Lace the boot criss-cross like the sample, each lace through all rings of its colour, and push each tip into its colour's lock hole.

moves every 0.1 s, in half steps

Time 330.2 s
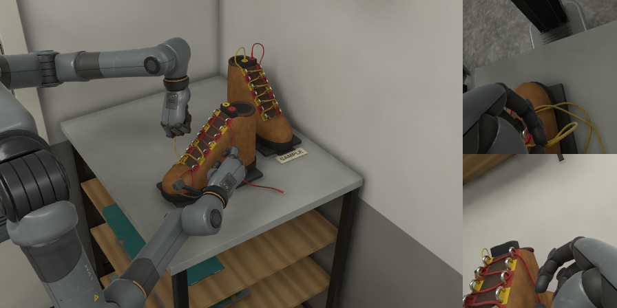C535 R494704532484531594577445531004t517532608i525561609m506544575r487540566e437705404 L470697556536585540537448577000t517462607i524448609m506455563r487458557e380660570

L530506454508522506500
L538508460503510503500
L538508468
L532504480
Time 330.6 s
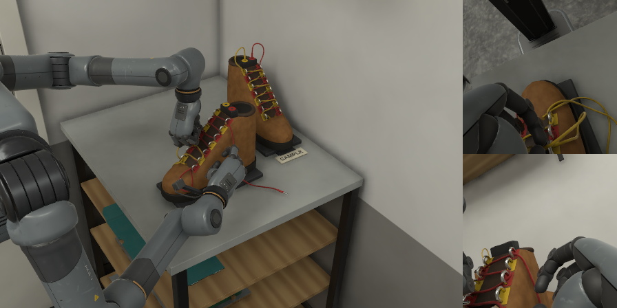C535 R494704532484531594577445531004t517532608i525561609m506544575r487540566e437705404 L477698547537584539547447570000t517462607i524448609m506455563r487458557e390659565

L522500490
L513498501
hold
L502498501
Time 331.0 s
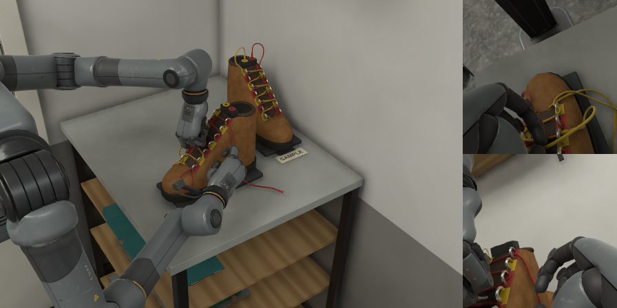C535 R494704532484531594577445531004t517532608i525561609m506544575r487540566e437705404 L481698546538584538547447570000t517462607i524448609m506455563r487458557e393658564

hold
L500500500
hold
hold
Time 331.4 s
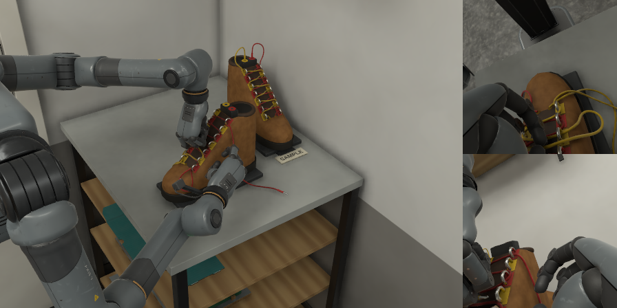C535 R494704532484531594577445531004t517532608i525561609m506544575r487540566e437705404 L481698546538584538547447570000t517462607i524448609m506455563r487458557e394658564

hold
hold
hold
hold
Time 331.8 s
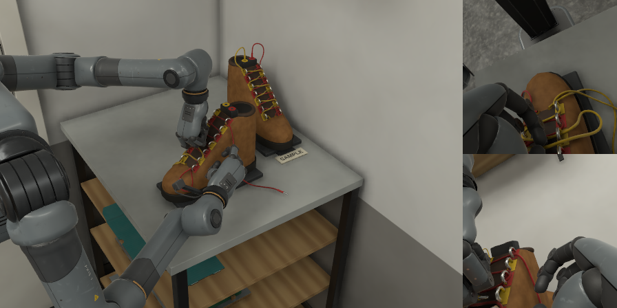C535 R494704532484531594577445531004t517532608i525561609m506544575r487540566e437705404 L481698546538584538547447571000t517462607i524448609m506455563r487458557e393658564

hold
hold
hold
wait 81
L500504502500498500500
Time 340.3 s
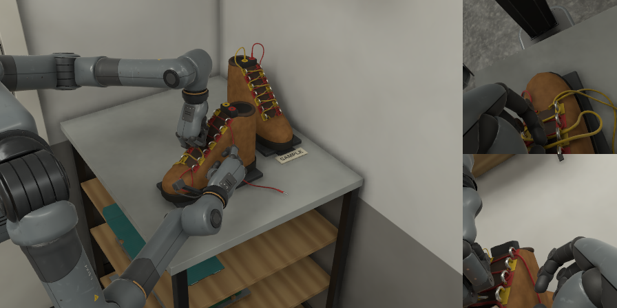C535 R494704532484531594577445531004t517532608i525561609m506544575r487540566e437705404 L481698546538584538547447571000t517462607i524448609m506455563r487458557e393658564

L502508501500496502500
L502510501501494504500
L502508501
L504502501500498502500
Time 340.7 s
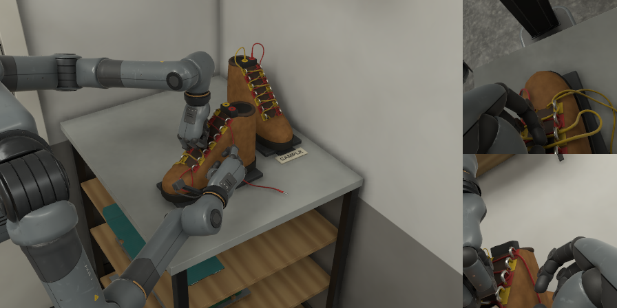C535 R494704532484531594577445531004t517532608i525561609m506544575r487540566e437705404 L481700547535585540545447572000t517462607i524448609m506455563r487458557e394659563

L507496502
R500500500499500502500 L507492504
L506492507
L508492506
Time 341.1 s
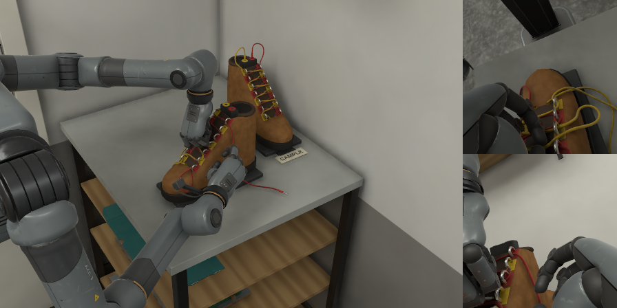C535 R494704532483531594578446532004t517532608i525561609m506544575r487540566e437705404 L483699547534585540546448572000t517462607i524448609m506455563r487458557e396657562

L507492504
L507496504
L505500505
L504502501
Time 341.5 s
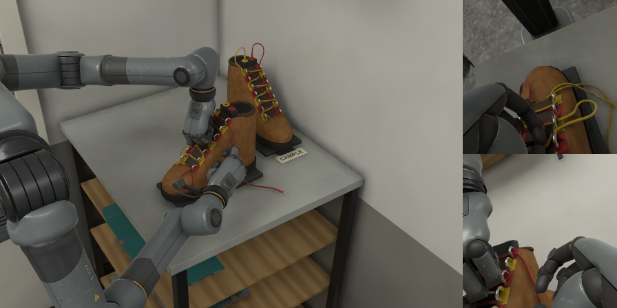C535 R494704532483531594578446532004t517532608i525561609m506544575r487540566e437705404 L484698549534585540546448572000t517462607i524448609m506455563r487458557e397657562

hold
R500500498 L503502495
R500500498500500502500 L504502493
L504502491
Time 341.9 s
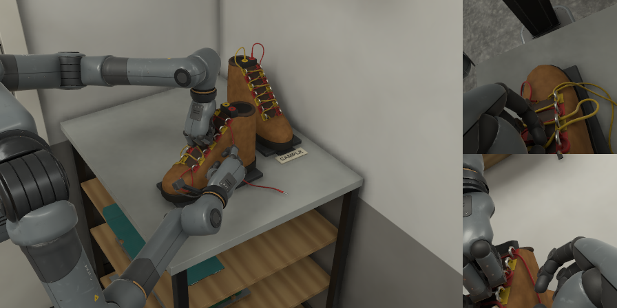C535 R494704532483531594578446532004t517532608i525561609m506544575r487540566e437704404 L485698548534585540545448572000t517462607i524448609m506455563r487458557e398657561

L504502493
R500500500498500500500 L506502492
L506502492
L504502491
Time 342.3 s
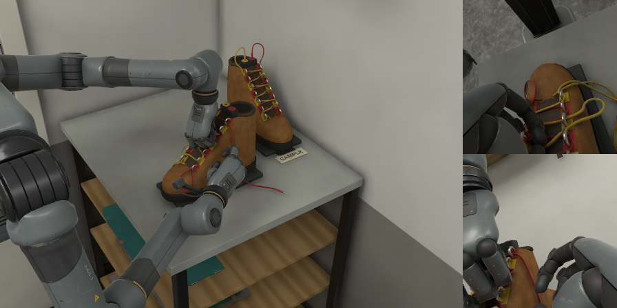C535 R494704531483532593578447532004t517532608i525561609m506544575r487540566e437704404 L486698546534585540545448572000t517462607i524448609m506455563r487458557e399657560

L504502491
L506502492
R500500500500500502500 L506500492
hold
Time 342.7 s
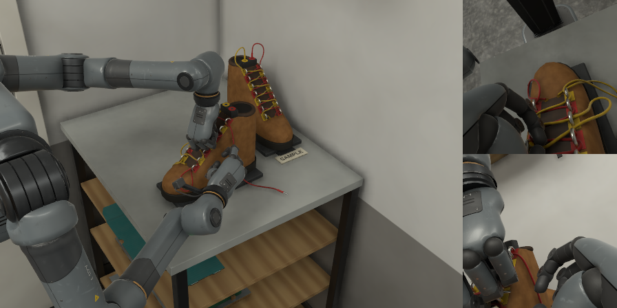C535 R494704531483531593579447532004t517532608i525561609m506544575r487540566e437704404 L487699544534585540545448572000t517462607i524448609m506455563r487458557e400657559

L501502498
hold
hold
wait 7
R486486528498500499500
